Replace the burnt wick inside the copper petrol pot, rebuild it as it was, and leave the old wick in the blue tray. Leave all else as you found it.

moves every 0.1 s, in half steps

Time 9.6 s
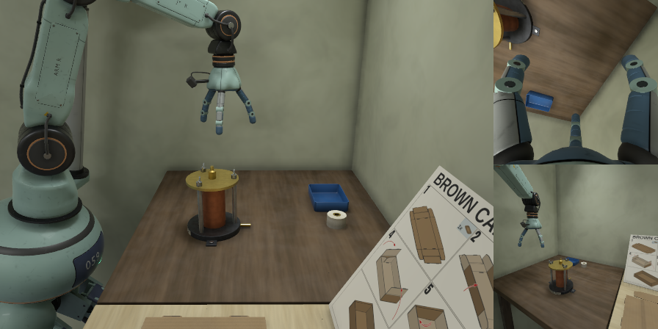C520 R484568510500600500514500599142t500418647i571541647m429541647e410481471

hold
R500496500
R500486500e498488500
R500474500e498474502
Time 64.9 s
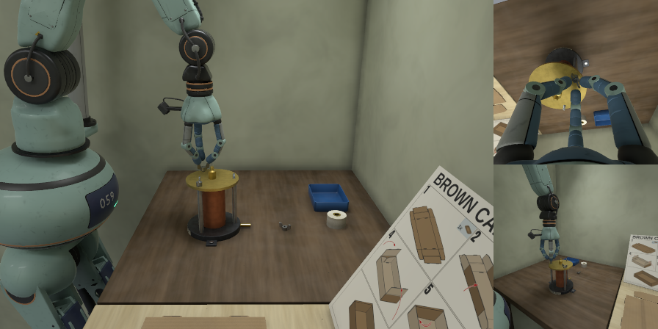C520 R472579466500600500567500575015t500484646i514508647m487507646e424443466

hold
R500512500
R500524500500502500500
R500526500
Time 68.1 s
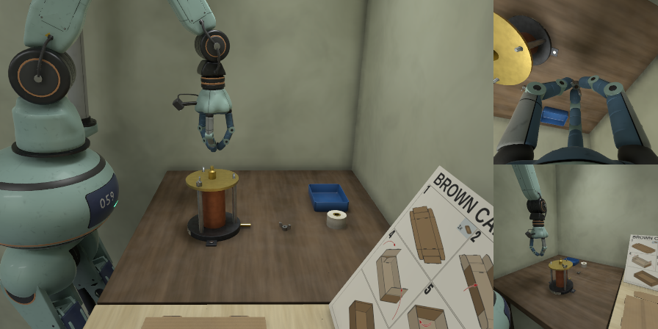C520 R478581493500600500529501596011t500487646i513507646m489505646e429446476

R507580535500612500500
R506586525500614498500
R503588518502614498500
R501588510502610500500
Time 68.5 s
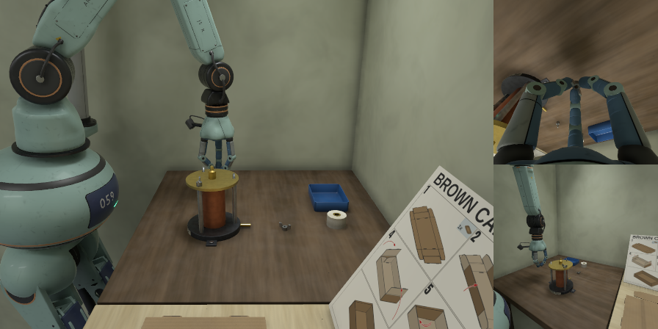C520 R479600498499600500591501540011t500487646i513507646m489505646e444457483

R500578504500592500500
R500560502500568498500
R498534502500538498500
hold
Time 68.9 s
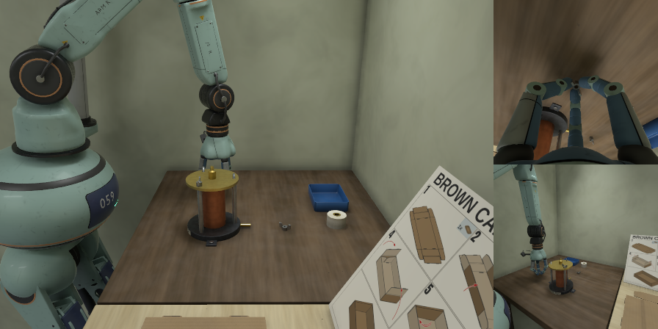C520 R479611498500600500600500499011t500487646i513507646m489505646e453466487

R500500500
hold
hold
R500516500m504500499
R502530500
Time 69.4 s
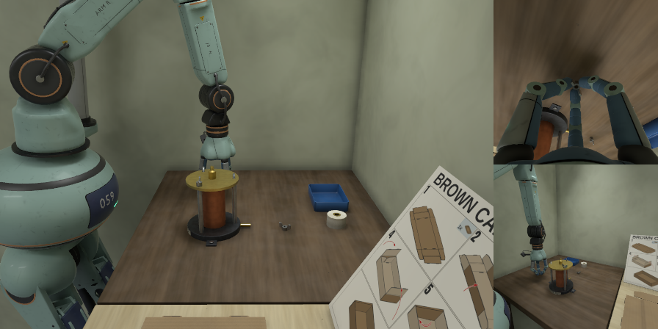C520 R479613498500600500600500500011t500487646i513507646m489505646e454467487

R502528500
R502516500
R500508498
hold
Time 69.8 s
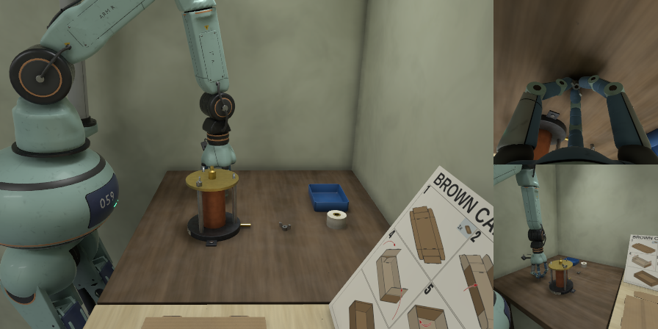C520 R479617498500600500600500500010t500487645i513507646m490506646e457471488

hold
hold
Rt500501500i497499499m502499499
Rt500498500i500500499m499501499
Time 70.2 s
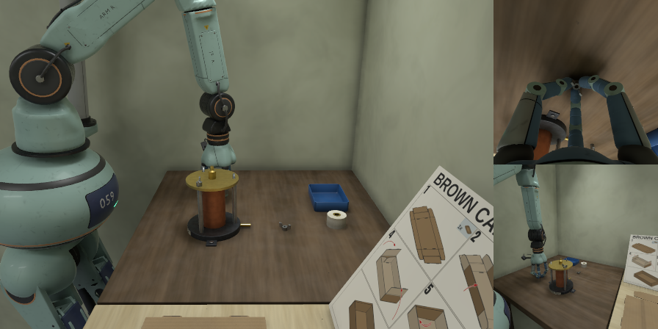C520 R479617498500600500600500500011t500487646i513507646m490506646e457471488

Rt500495501i503502500m495503500
Rt500494501i504503501m494504501
hold
Rt500496501i503502501
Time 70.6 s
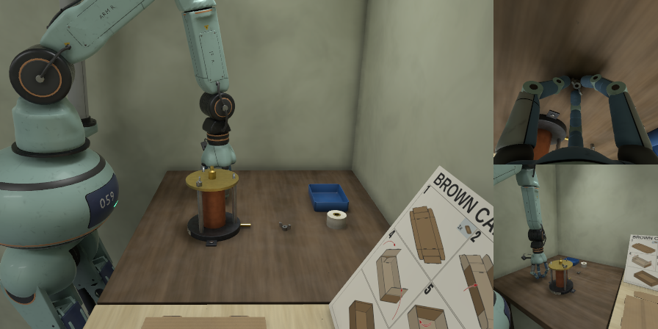C520 R479617498500600500600500500020t500481646i516509646m484509646e457470488

R500494500
R500482500m498501500
R500470500t500500499m499501500
R500460502t500501500i499500500
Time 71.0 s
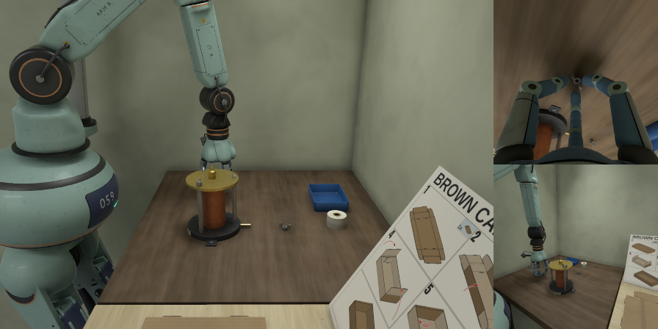C520 R479613498500600500600500500024t500480647i517510647m483510647e455468487

R500466502t500501500
R500484500
hold
R500500500
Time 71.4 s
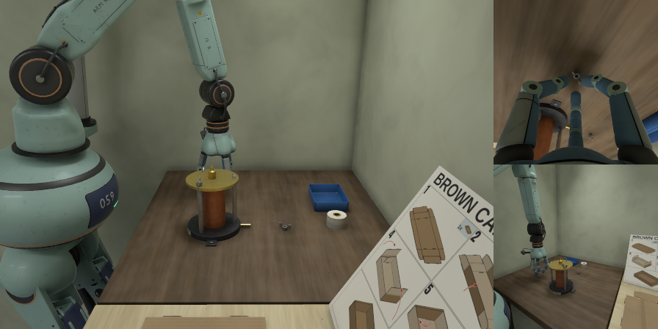C520 R479609498500600500600500500023t500480647i517510647m483510647e452464486

hold
R500484500500514500500t500504499i495496498m505497498
R500458498500538500500t500517491i479487487m521488487
R498432496500562500500t500506497i492495496m508495496
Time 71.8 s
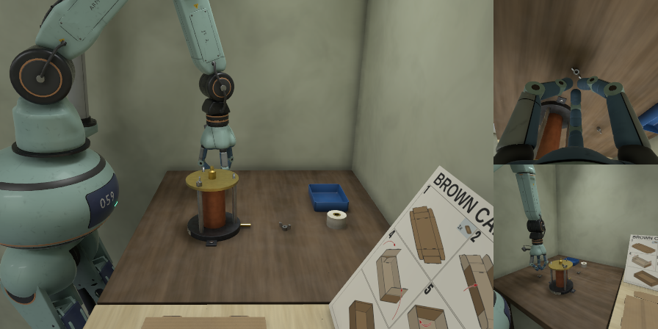C520 R479602498500600500598500481000t500490642i506503641m493504641e449461485

R499414492500584500500t500517491i479488486m520488486
R499406486500598502500t500494503i505504504m494504504
R498408480500604502500t500495503i504503503m495504504
R497414466500604500500t500494504i505504504m494504505
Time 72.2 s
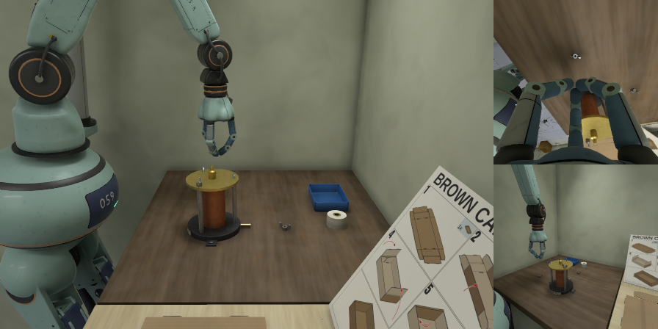C520 R479582494500600500560500420007t500487645i509505644m490506644e434449479

R496422452500602500500t500503499i496498498m504498498
R493440433500602502500t500498501i503502502m498501501
R490466419498602502500t500498501i504503502m497502502
R491486409498602502500
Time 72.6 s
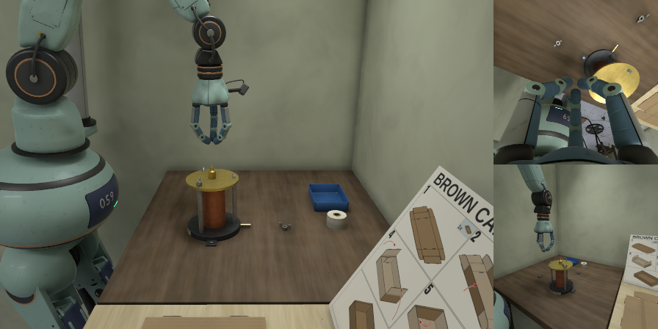C520 R477571479500600500486500401012t500485646i511507646m488507646e422442471

R489498407498602502500
R490502405498602500500
R490502405498600500500
R489504407498600500500
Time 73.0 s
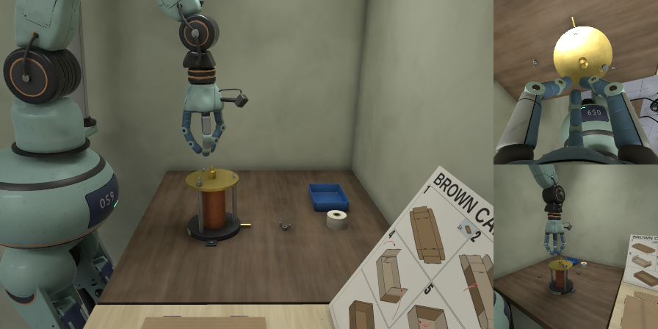C520 R474571458500600501421501439015t500484646i513508646m487508647e419441464

R491510411498600502500
R492524429498592502500
R495538457498570500500
R499534482498544500500
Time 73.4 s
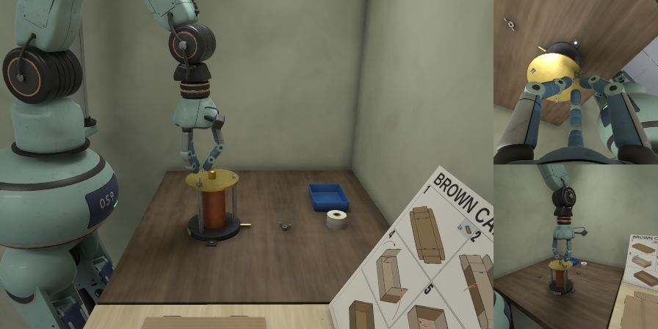C520 R472576445500600501400500492015t500484646i513508646m487508647e423443459

R500518494498520500500
hold
hold
hold
hold
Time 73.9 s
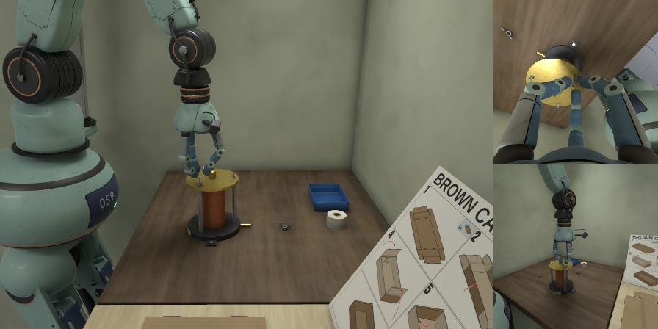C520 R472578445500600500400500501015t500484646i513508646m487508647e425444458

hold
hold
R498512502
R498524502
R498528500
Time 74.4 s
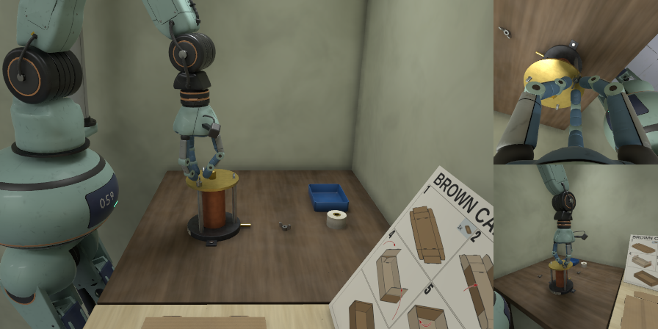C520 R472581445500600500400500501015t500484646i513508646m487508647e427445458

R498524500500490500500
R500514500500450500500
R500506500500406500500i501499500
R502500500500386500500
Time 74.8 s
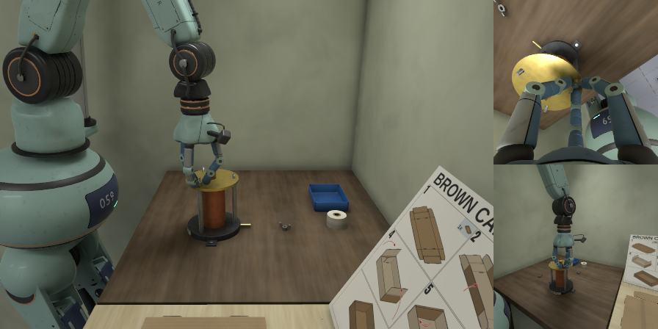C520 R472584445499600500406500465015t500484646i512510646m487508647e429446457

R502500500500382500500
R502500500500380500500i502496500
R502500500502382500500
R502500500502380500500i502495500
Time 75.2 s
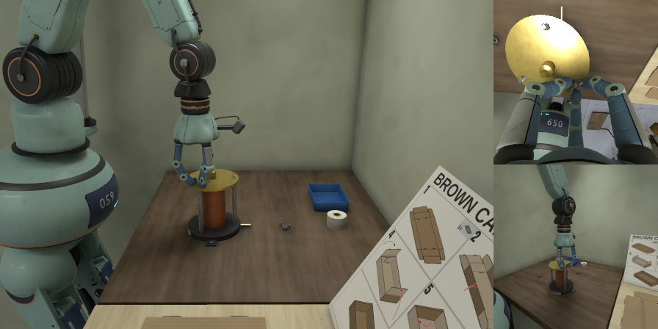C520 R472584445499600500459499409016t500484646i513510646m487508647e430446457

R500500500500384500500i502495500
R500500502500382500500i502495500
R500500502502382500500i502495500
R500502502502380500500
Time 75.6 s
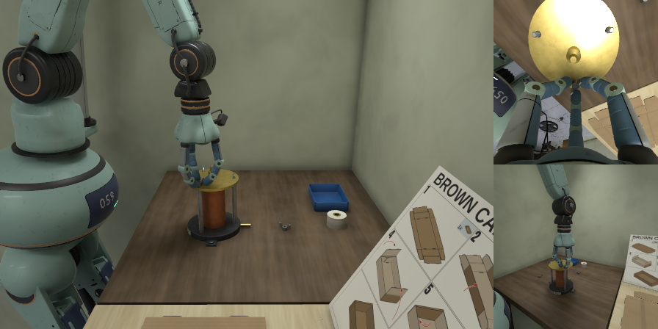C520 R472584445500600500555500416015t500484646i513508647m487508647e429446457

R500502502500380500500
R498500502500382500500i503496500
R498500502500380500500
R498500502500382500500
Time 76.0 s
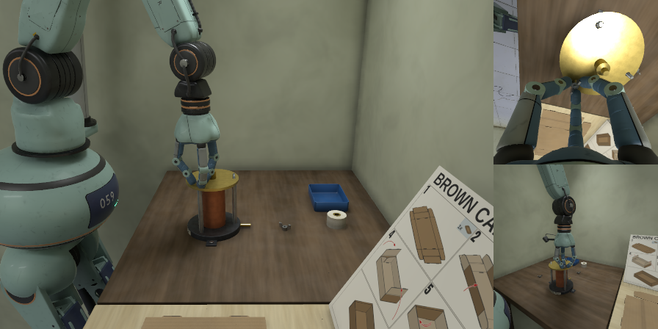C520 R472584445500600500598500480015t500484646i513507646m487508647e429446457

R498500502500382500500
R498500500500382500500
R498500500500382502500
R498500500500382502500i502498500
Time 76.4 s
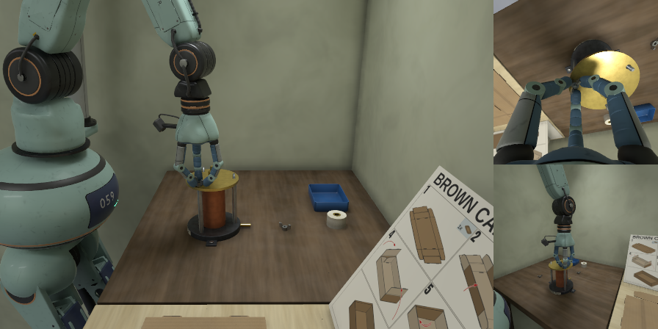C520 R472584445500600500568500573015t500484646i514507647m487508647e429446457

R498500500500384500500
R498500500500384500500
R498498500500390500500i501498500
R498480498500430500500
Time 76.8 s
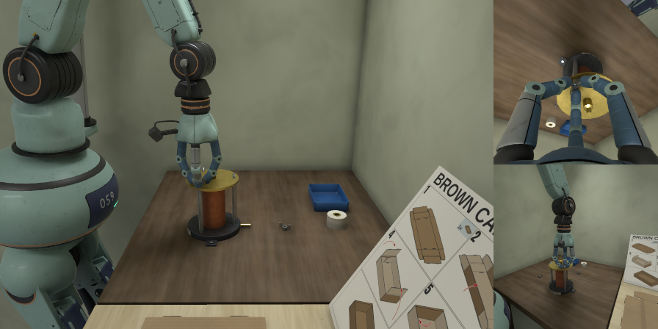C520 R472584445500600500489500599015t500484646i514507647m487508647e429446457

R500464498500484500500
R500472498500544500500i500497500
R500490500500590500500i499500500
R502498500500608500500i498502500
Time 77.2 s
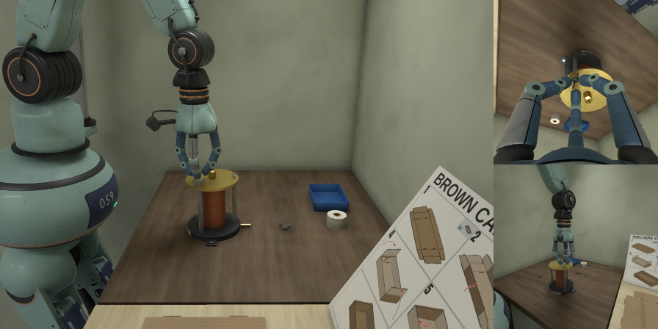C520 R472578445500600500514500599016t500484646i515506647m487508647e425444458

R500500500500610500500
R500500500500610500500
R500500500500612500500
R500500500500610500500
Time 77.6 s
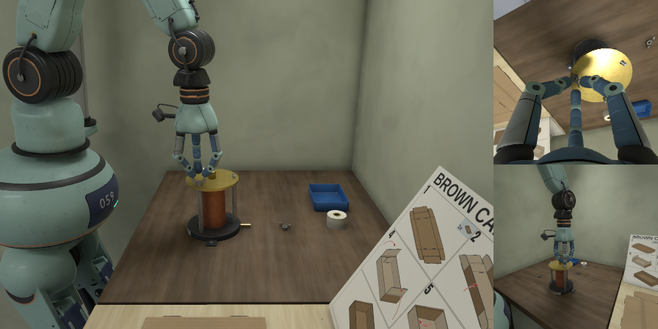C520 R472578445500600500583500556015t500484646i514508647m487508647e425444458

R500502500500610500500
R500500500500614500500
R500500500500614500500
R500500500500612500500
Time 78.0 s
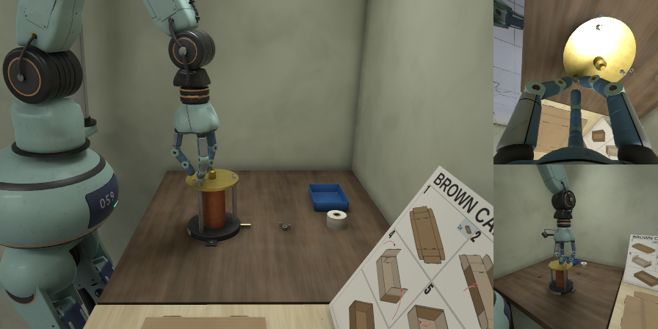C520 R472578445500600500599500485015t500484646i514508647m487508647e425444458

R500500500500612500500
R500500500500612500500
R500500500500610500500
R500500500500610500500
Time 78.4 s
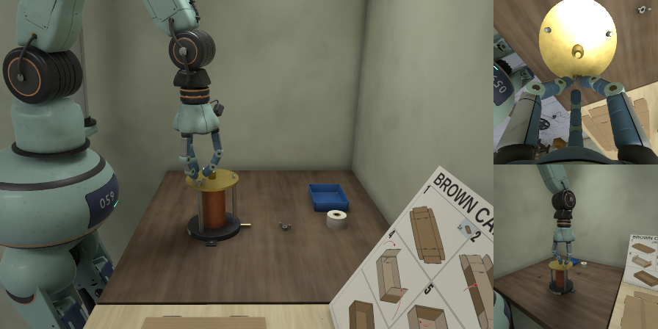C520 R472578445500600500545500411015t500484646i514508647m487508647e425444458

R500500500500612500500
R500500500500612500500
R500500500500612500500
R500500500500612500500
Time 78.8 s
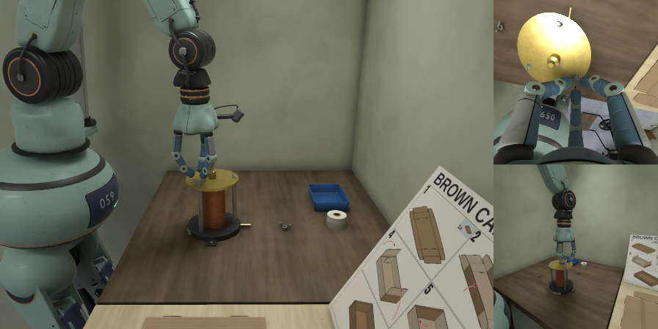C520 R472578445500600500463500407015t500484646i514508647m487508647e425444458

R500500500500604500500
R500500500500564500500
R500500500500522500500
hold
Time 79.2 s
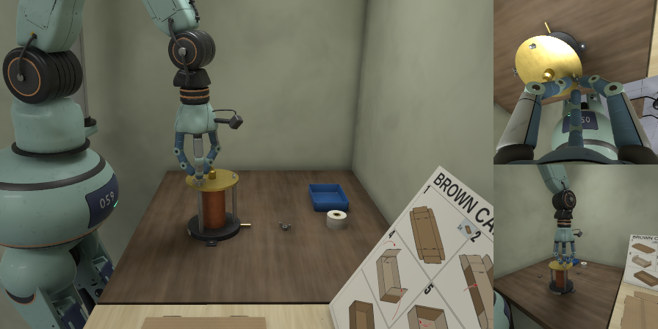C520 R472578445500600501423500436015t500484646i514508647m487508647e425444458

hold
R500512500498502500500
R500524500498504500500
R500526500
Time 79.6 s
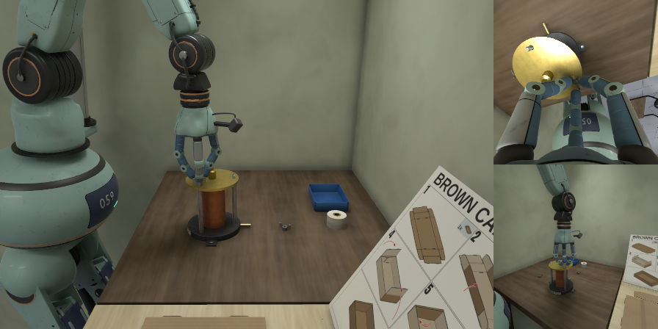C520 R472581445500600500422500438015t500484646i514508647m486508647e427445458

R500520500500492500500
R500512500500450500500
R500504500502406500500
R500500500502386500500
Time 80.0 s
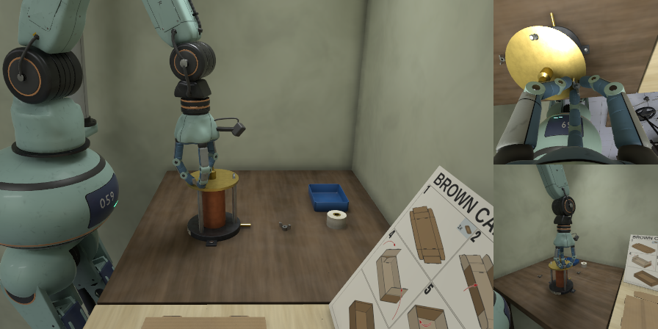C520 R472584445500600500449500414016t500484646i514508647m485506647e429446457

R500500498500382500500
R500500498500382500500m503503499
R502500498500380500500
R502500498500380498500
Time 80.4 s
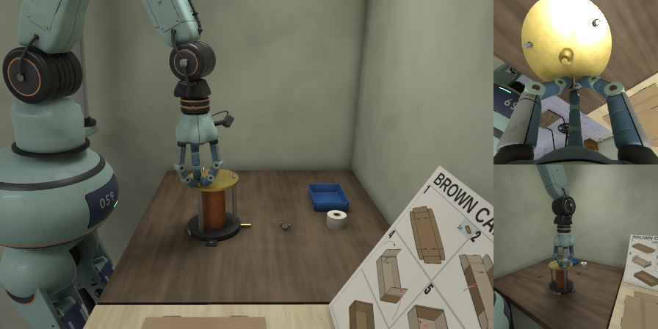C520 R472584445499600500535500406016t500484646i514508647m485506647e429446457

R502500500502380500500m504503500
R502500500500380500500m504503500
R502500500500380500500
R502500500500380500500m504503499
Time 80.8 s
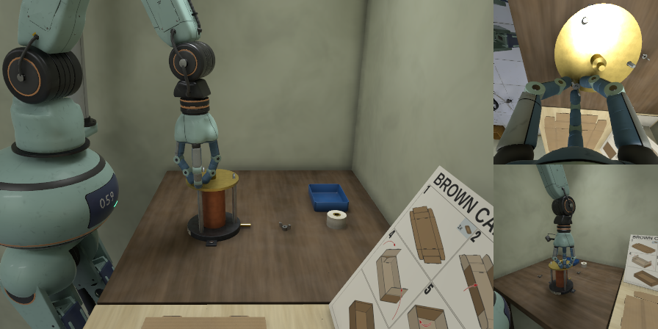C520 R472584445500600500591500459016t500484646i514508647m486507647e429446457

R502502500500382500500
R502502500500382500500
R502500502502380500500
R500500502502382500500
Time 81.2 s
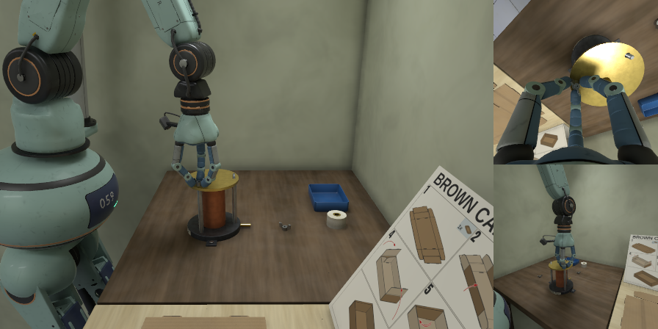C520 R472584445500600500589500545015t500484646i514508647m487508646e429446457

R500500502500382500500
R500500502500382500500
R500500502500382500500
R498500502500384500500
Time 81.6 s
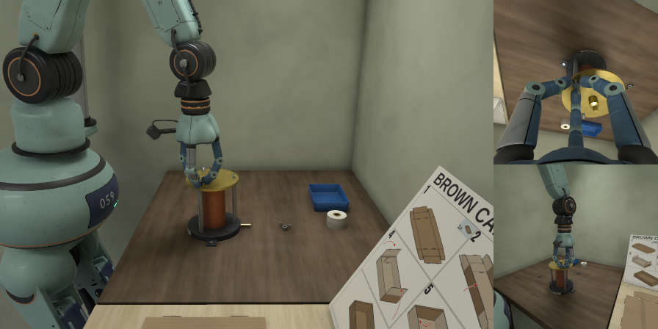C520 R472584445500600500509500600015t500484646i514508647m487508646e430446457

R498500502500382500500m503503500
R498500502500380500500
R498498502500390500500
R498480500500432500500m502502500
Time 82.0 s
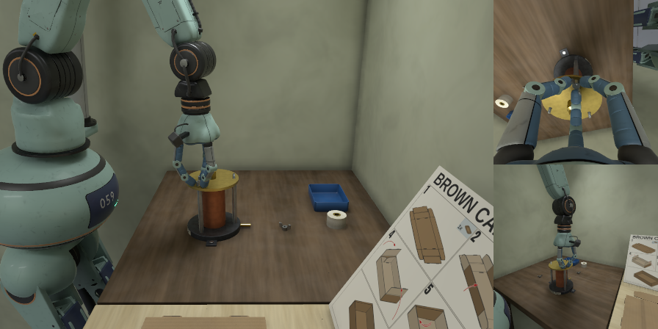C520 R472584445500600500436500577015t500484646i514508647m487508646e429446457

R498464500500484500500
R498472500500544500500
R498490500500590500500m500499500
R502498500500608500500m498498500
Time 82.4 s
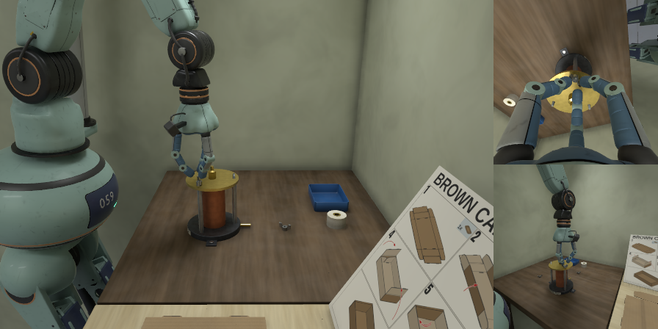C520 R472578445500600500449500586015t500484646i514508647m489510647e425444458

R502500500500610500500
R500500500500612500500
R498500500500610502500
R500500500500612500500
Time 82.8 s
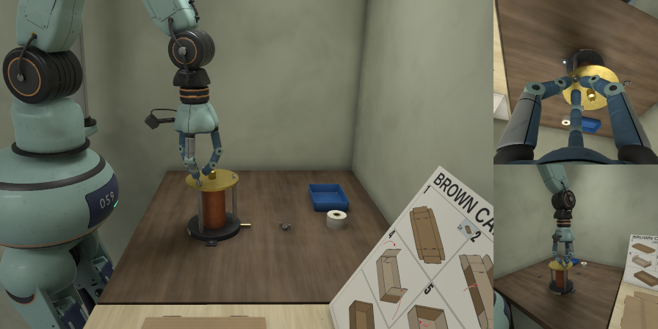C520 R472578445500600500531500595015t500484646i514508647m487508647e425444458

R502502500500610500500
R500500500500610500500
R500500500500612500500
R500500500500612500500
